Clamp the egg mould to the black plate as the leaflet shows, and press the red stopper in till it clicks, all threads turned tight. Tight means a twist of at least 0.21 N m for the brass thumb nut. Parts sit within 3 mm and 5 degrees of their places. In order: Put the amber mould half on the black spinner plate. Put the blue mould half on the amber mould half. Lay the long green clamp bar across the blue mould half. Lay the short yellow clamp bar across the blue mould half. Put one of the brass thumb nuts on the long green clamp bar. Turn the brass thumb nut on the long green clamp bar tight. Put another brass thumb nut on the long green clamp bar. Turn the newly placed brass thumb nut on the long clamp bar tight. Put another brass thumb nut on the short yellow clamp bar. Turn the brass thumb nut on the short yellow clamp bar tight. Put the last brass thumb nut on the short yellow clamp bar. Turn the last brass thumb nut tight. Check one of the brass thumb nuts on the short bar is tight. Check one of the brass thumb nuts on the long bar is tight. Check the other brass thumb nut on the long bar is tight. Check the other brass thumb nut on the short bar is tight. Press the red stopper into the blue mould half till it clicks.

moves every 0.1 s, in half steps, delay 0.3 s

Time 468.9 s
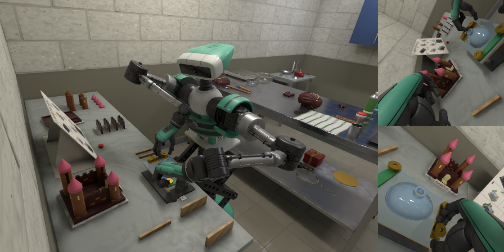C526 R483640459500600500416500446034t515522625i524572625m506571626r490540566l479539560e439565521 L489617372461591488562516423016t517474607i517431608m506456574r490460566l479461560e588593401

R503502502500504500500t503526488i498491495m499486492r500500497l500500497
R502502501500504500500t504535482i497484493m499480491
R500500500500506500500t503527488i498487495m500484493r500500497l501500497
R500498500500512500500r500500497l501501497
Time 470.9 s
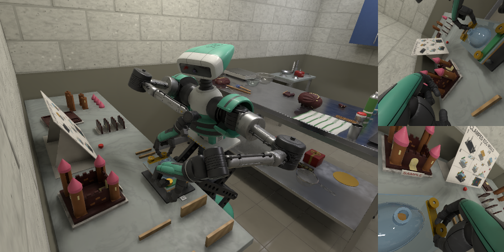C526 R482641458500600501400500507019t513532623i525563624m505569625r490542556l478542551e446571509 L489617372461591488562516423016t517474607i517431608m506456574r490460566l479461560e588593401

Rt500499500i500501500m500501500
Rt500499500i500501500m500501500
Rt500498500i500502500m500502500
Rt500493500i500505500m500505499r500499502l500499501
Rt501490500i499510500m500508499l500500503
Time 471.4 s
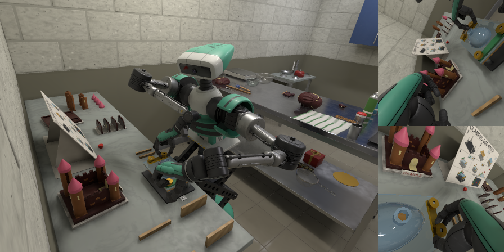C526 R482640458500600501400500507023t513530623i525565625m505571626r490543556l478542551e446571509 L489617372461591488562516423016t517474607i517431608m506456574r490460566l479461560e588593401

Rt501492501m501505500r500498506l501498505
Rt501495501i499504500m501500500r500499504l500499503
Rm501497500l501498504
Rt501499500r500500502
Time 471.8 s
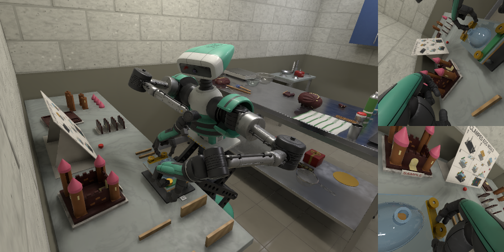C526 R482640458500600501400500507038t514522623i524573625m505578625r490542558l478541553e446571509 L489617373461591488562516423016t517474607i517431608m506456574r490460566l479461560e588593401

Rl501499503
Rr500500502
Rr500500502
Rt500502500i500498500m500497500r500500503l500500501
R499500502500496500500t500503500i500500501m500499500r500500502
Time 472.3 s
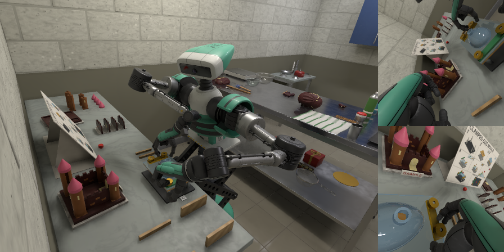C526 R482640458500600501400500507042t515519624i524575625m506576625r490540563l479539558e446571509 L489617373461591488562516423016t517474607i517431608m506456574r490460566l479461560e588593401

R499500502498494499500t501508499i500497500m500496499r500500499l500501499
R499500502497490500500t500499500i500501500m500499500r500500501l501500500
R500500503499484502500t500505499i500497499m500496499r500500499
R499500504500464500500t500498500i500499500m500500501r500500501l500500501e492472524
R499502504501442498500e483464540
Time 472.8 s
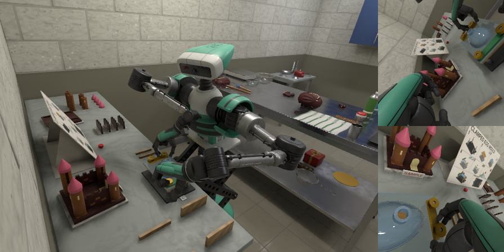C526 R482640459500600500400500505037t515522624i524574625m506573625r490540565l478539559e446571509 L489617372461591488562516423016t517474607i517431608m506456574r490460566l479461560e588593401

R500500503501432498500t500497501
R500498503500436500500e463506542
R500500503500460500500
hold
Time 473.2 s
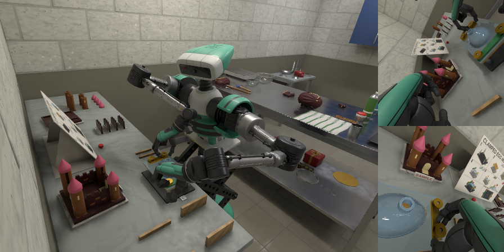C526 R482641459500600500402500478034t515523624i524572625m506572625r490540566l479539560e444566514 L489617372461591488562516423016t517474607i517431608m506456574r490460566l479461560e587594401

hold
R501498498t500503500i500498500m500496500
R500498500500502500500t500509500i500492500m500491500
Rt500513500i500489501m500487500
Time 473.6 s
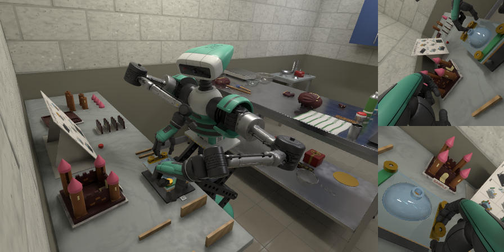C526 R482641459500600500414500449036t515521624i524572625m506572626r490540566l478539560e439567520 L489617373461591488562516423016t517474607i517431608m506456574r490460566l479461560e588594401

R502498501500504500500t500511500i500489500m500500499
Rt501509497i499498498m499493496r500500499l501500499
R503500502500502500500t503526489i498491495m499485492r500500497l501500497
R502500501500504500500t504535483i497484493m499478491
